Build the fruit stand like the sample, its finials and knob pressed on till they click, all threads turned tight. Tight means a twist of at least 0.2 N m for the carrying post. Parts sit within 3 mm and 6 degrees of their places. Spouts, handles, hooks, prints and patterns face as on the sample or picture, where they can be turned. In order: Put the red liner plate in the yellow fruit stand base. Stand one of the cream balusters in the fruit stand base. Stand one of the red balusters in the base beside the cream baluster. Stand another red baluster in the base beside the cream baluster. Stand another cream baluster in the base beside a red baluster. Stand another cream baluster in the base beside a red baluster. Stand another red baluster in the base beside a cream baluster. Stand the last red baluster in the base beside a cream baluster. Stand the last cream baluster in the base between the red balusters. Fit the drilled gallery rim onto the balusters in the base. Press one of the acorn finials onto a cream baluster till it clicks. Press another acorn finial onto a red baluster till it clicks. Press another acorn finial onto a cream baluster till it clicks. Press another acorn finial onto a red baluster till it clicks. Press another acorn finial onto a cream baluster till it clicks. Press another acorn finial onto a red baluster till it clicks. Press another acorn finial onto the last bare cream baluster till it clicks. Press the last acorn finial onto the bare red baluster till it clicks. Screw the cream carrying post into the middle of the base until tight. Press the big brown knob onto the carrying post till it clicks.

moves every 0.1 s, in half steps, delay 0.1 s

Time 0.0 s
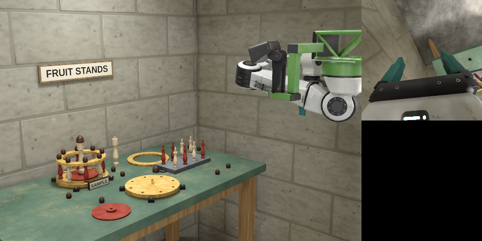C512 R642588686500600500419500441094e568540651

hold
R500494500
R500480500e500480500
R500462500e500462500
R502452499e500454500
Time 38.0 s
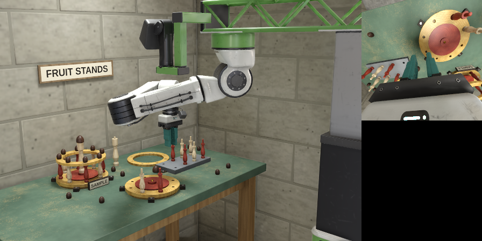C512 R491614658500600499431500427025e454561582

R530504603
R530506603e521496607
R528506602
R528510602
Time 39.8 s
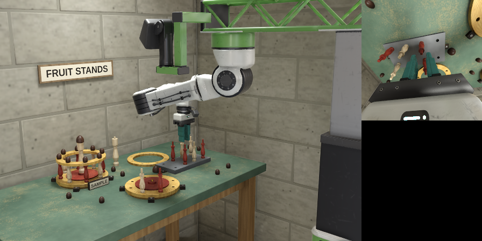C512 R504622706500600500431500427025e469563631

hold
hold
R504514498
R505530496
R505542496
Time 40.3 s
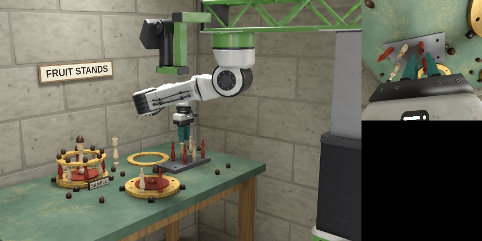C512 R504623706500600500431500427025e469563631

R501540498500500500475
R500528500
R500512500
hold
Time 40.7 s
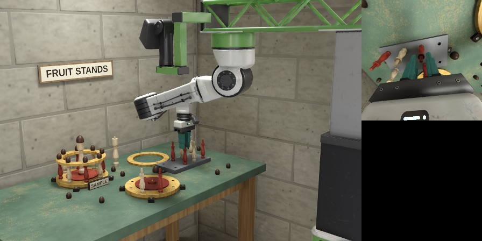C512 R504631705500600500431500427025e470567630

hold
hold
hold
hold
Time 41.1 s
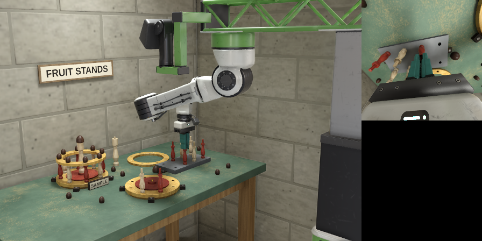C512 R504631705500600500431500427007e470568630

hold
hold
hold
R502500501
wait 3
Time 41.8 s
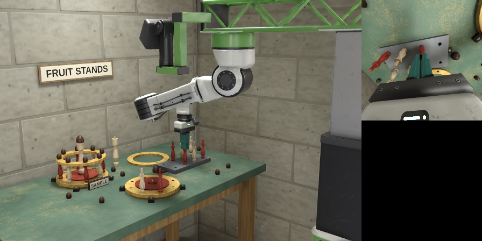C512 R504631706500600500431500427006e470568631

R500484500
R499468497e492478502
R491450488
R483440475
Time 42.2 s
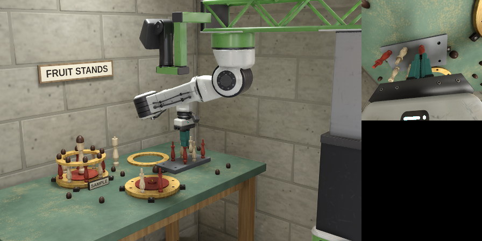C512 R504627705500600500431500427006e470566631

R466444453
R451456432e457480429
R440474418e456488411
R436484413e462494406
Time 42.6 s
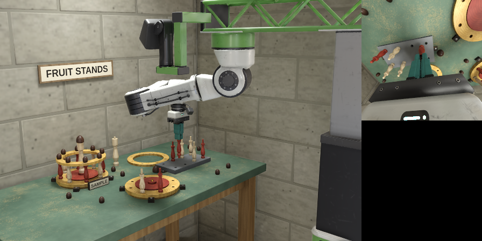C512 R496617694500600501431500427006e463561621

R437492412e469498403
R437496412e475500400
R436500413e481498398
R436502413e487496400
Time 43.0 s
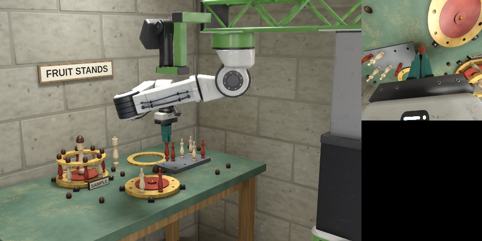C512 R483615675500600500431500427006e456560600

R436502413e492496399
R436504413e500498398
R437504412e506496400
R437504412e511496403
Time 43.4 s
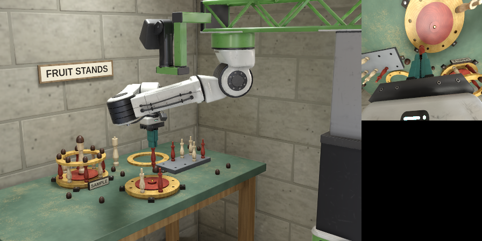C512 R469616657500600500431500427006e454560578

R438508414e515496408
R437512416e519496413
R443516422e521498424
R452522433
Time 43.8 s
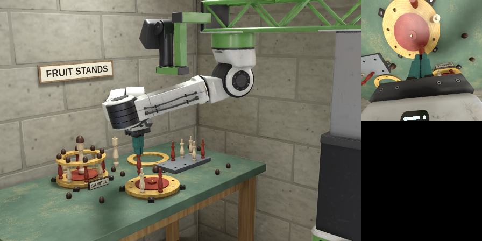C512 R456618639500600500431500427006e457559558

R468526457
R482524477
R494516491
hold
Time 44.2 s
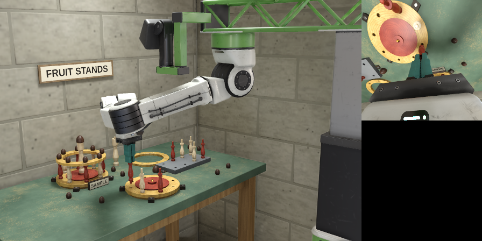C512 R450623631500600500431500427006e461561549

hold
hold
R500510500
R500522500
R500528500
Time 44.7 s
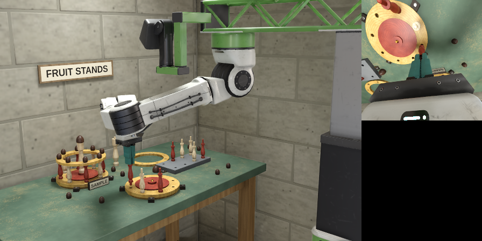C512 R450625630500600500431500427006e461562549

R500526500
R500524500
R500526500
R500526500
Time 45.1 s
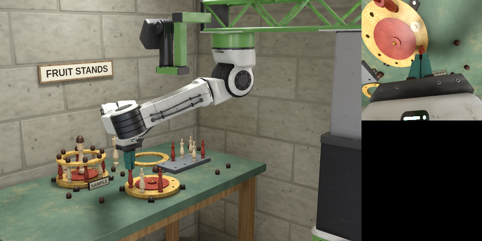C512 R449630630500600500431500427006e462565549

R501528498
R503530499
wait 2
R503516499500500500511e499500502
R501502498500500500516
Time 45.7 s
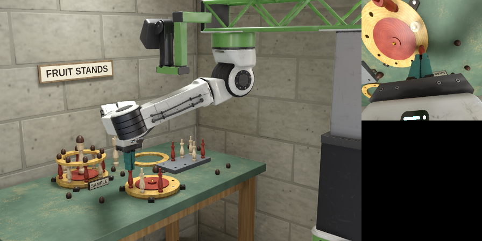C512 R449630630500600500431500427006e462565549

R503498499
hold
hold
hold
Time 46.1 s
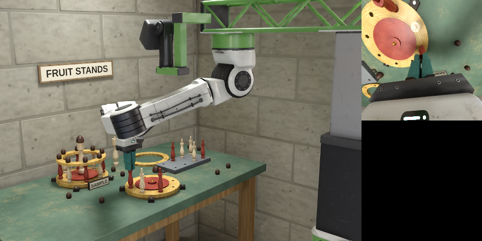C512 R450630630500600500431500427013e462564549

hold
R500496500
R500482500
R502466501
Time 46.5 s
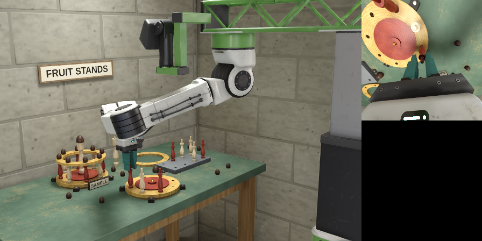C512 R450630630500600500431500427022e462564549

R509452512
R519448526
R538456549
R554470572498500499503e475490571
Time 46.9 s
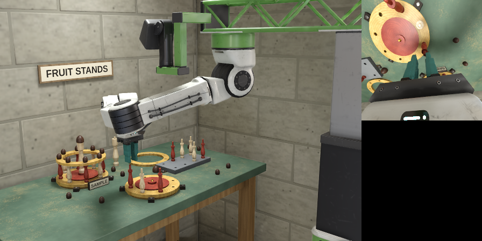C512 R452621633500600500431500427022e460560551

R564480587e474494587
R567488589500500500500e480500593
R567494589e486506598
R569496590e492506601
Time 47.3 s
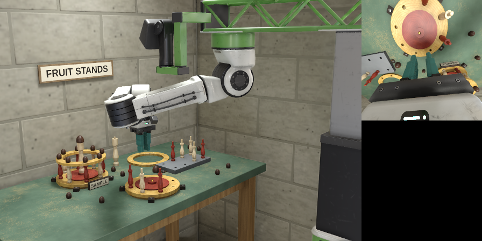C512 R464616650500600499431500427025e455559568

R569498590e498506605
R569498590e504504606
R566498591e510504605
R566498591e515500604
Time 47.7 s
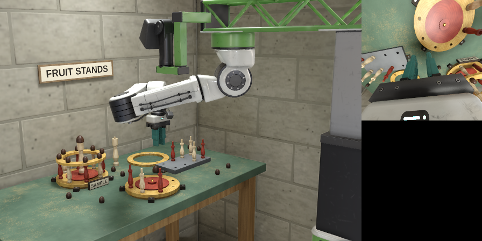C512 R478616669500600499431499427025e454560590

R567498589
R569498590
R569500590
R567500589e542494599
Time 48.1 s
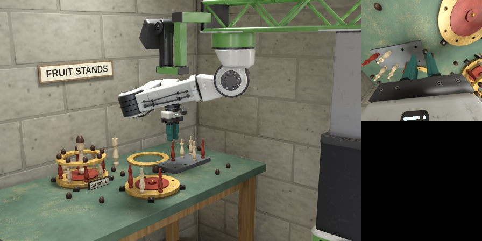C512 R493616688500600499431500427025e459560613

R567504589e547492595
R565508588e553496592
R561516580e555500582
R553520570
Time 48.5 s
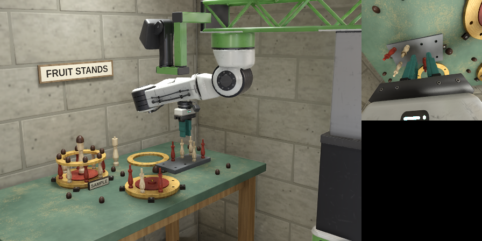C512 R507617707500600499431499427025e469560634

R534526547
R520528524
R506518509
hold
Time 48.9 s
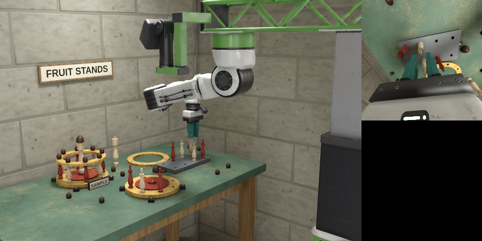C512 R515622718500600499431500427025e478561644

hold
hold
R501514498
R502530497
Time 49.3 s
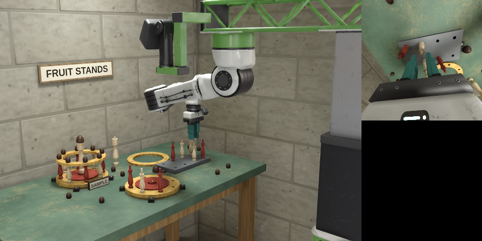C512 R515623718500600500431500427025e478562644

R501540498
R498538499502500501475
R500526500
R501512498500500500500
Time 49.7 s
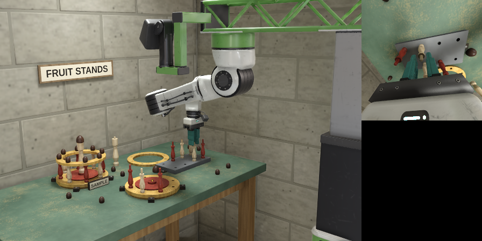C512 R515631718500600500431500427025e479566643

hold
R500500500
hold
hold
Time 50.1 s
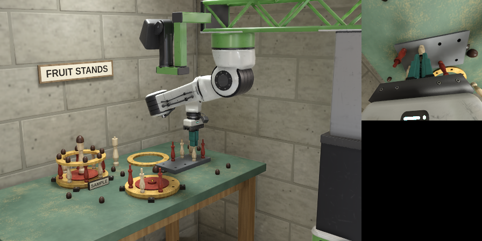C512 R515632718500600500431500427007e480567643

hold
hold
R500484500
R498466496
R488452485e479472489
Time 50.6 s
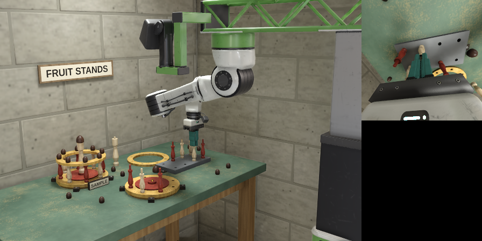C512 R515631718500600500431500427006e480566643

R473448471
R451456450
R436468432
R428478422e443494417
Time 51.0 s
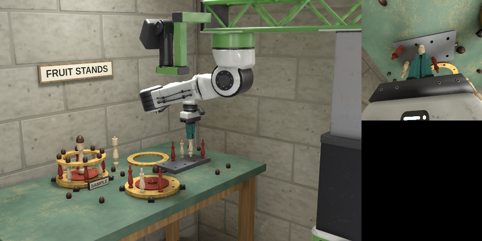C512 R510621712500600500431500427006e473561638

R427486421e448494413
R425492420e454498410
R425496420e459498406
R425498420e465496405
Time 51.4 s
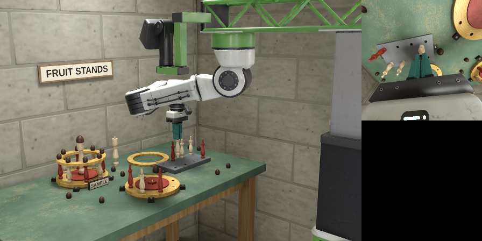C512 R494617695500600500431500427006e462561619

R424498422e472500405
R424498422e478498406
R425500420e483496407
R425500420e487494407
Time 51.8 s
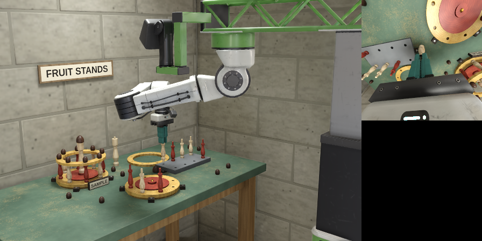C512 R478617679500600500431500427006e455561599

R425500420e493494409
R424502422e498494412
R425508423e503498415
R433516430e506500426
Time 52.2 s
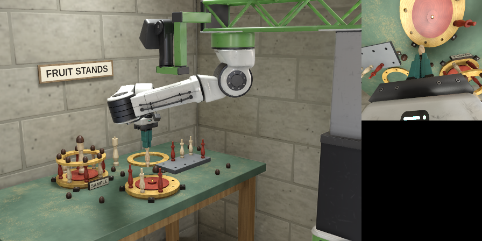C512 R462617662500600500431500427006e454559579

R444520439
R461524457
R479524477
R493516493
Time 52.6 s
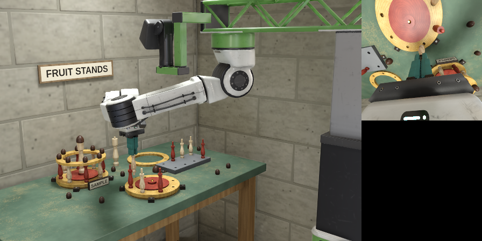C512 R450622649500600500431500427006e455560567

hold
hold
R500498500
R500500500
R500512500
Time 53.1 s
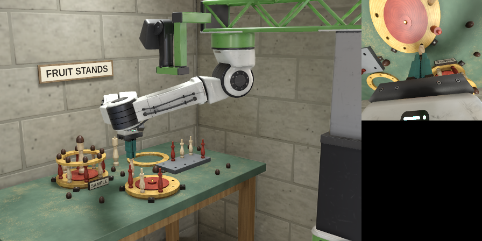C512 R449624648500600500431500427006e456561566

R500524500
R500526500
R502524501
R502524501
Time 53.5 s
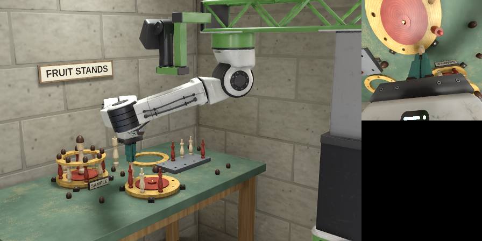C512 R449628648500600500431500427006e456564566

R501526498
R501526498
R501528498
R501530498
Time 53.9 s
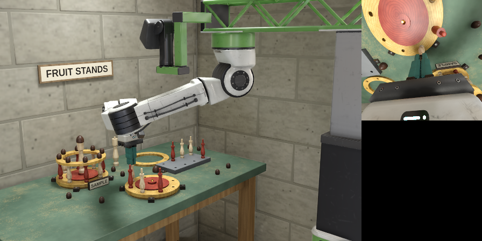C512 R449631648500600500431500427006e457566566

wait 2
R501514498500500500511e501502498
R501502498500500500516e499496497
R501498498e499496497
hold
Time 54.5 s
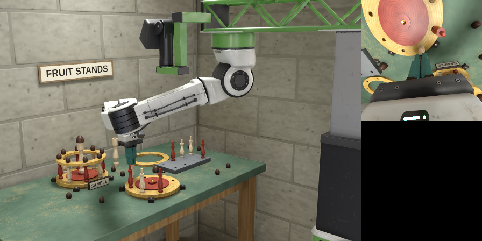C512 R449631648500600500431500427006e457565566

hold
hold
hold
R502496501
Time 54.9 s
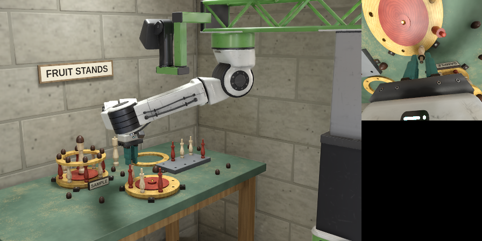C512 R449631648500600500431500427022e457565566

R502482501
R501466503
R509452512
R519448530
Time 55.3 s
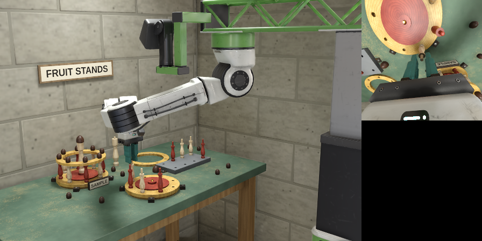C512 R449627648500600500431500427022e456563566

R534458554e486478553
R547470576500500500503e487482574
R556482589e492492592
R560488594e499500596
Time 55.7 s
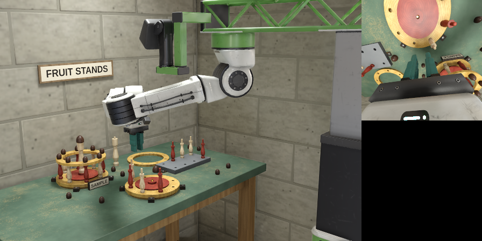C512 R455618659500600500431500427022e454559576

R560494596e505498602
R560496596
R560496596
R560498596
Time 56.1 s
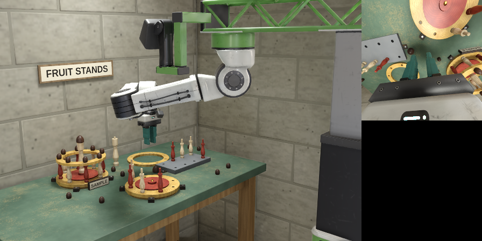C512 R468616679500600500431500427025e455558597

R558498595e529494601
R558498595e535490599
R558498595e541492596
R560500596e549492596
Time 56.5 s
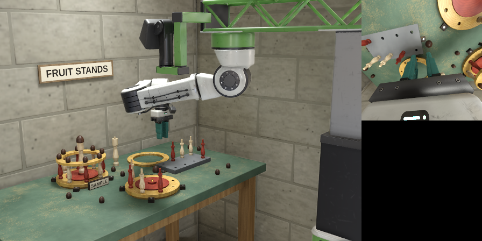C512 R480616699500600499431500427025e461558619

R560502596
R560506594
R553514585
R546520573
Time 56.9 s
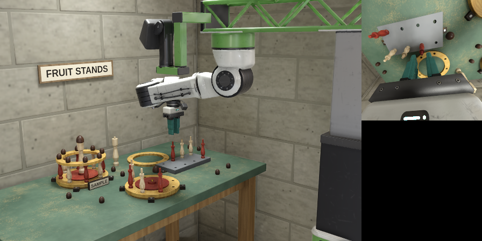C512 R493617720500600500431500427025e473556640

R532526551
R517526529
R505516510
hold
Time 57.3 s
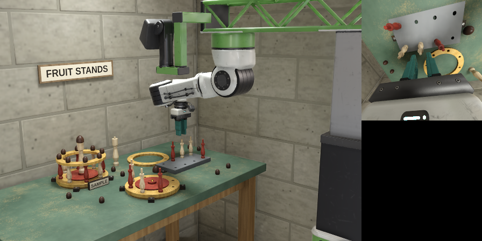C512 R500622731500600500431500427025e484558651

hold
R498500499
hold
hold
R501514498
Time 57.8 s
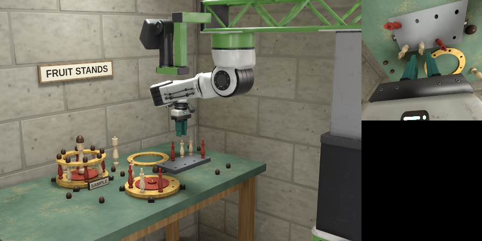C512 R501622731500600500431500427025e484558651

R501532498e504510500
R501542498e506514501
R501538498500500500475
R501526498
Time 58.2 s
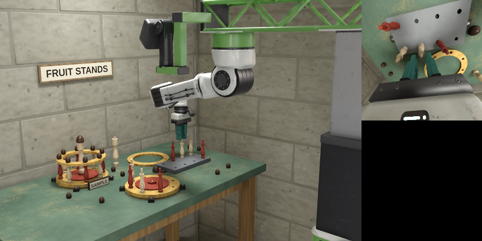C512 R501628731500600500431500427025e485560651

R500512500
hold
hold
R500498500
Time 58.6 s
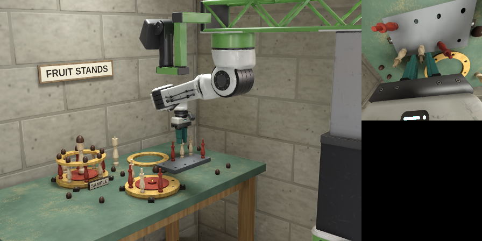C512 R501632731500600500431500427021e485562651

hold
hold
hold
R500482500
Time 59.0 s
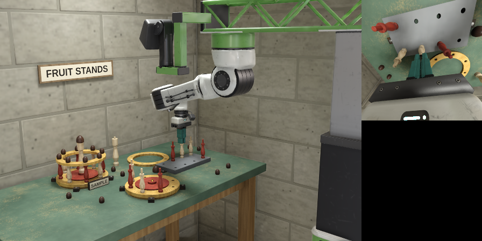C512 R501632731500600500431500427006e485562651

R500466496
R499450478
R497448456
R493454428e440486441
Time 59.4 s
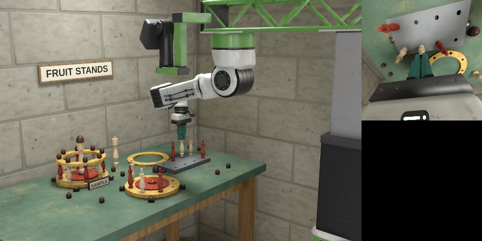C512 R501626729500600500431500427006e483560649

R491468405e433494423
R490480390e435504412
R491488386e440510406
R491494386e449512407
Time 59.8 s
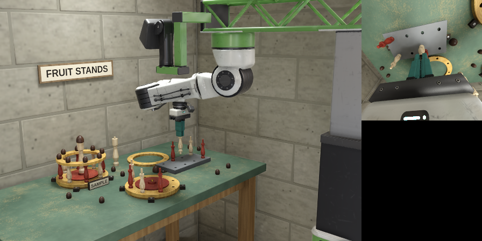C512 R499618711500600501431500427006e469559634

R491496386e456512404
R491498386e463512404
R491500386e468510400
R491500386e473508396
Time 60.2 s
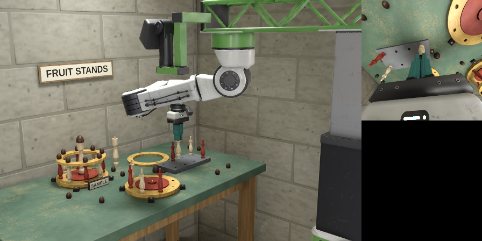C512 R497617688500600501431500427006e459561613

R491500386e480506396
R491500386e485504392
R491502386
R491504386
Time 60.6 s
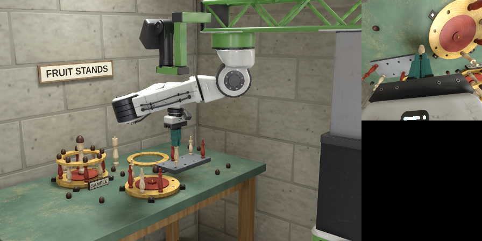C512 R495617664500600501431500427006e455562591

R492508389
R491516398e514500386
R491522412e518498398
R495526440
